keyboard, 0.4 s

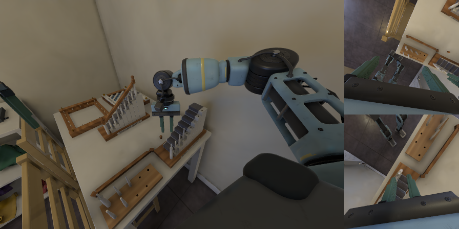R -22 361 358, 2 97 -26, -100 2 -2, 26. L -320 156 124, 0 100 -1, 54 1 84, 110. Base. Head -29 38. Camera 606, 0 62 79, 100 0 0

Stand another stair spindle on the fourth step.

R> a70 f25 s54
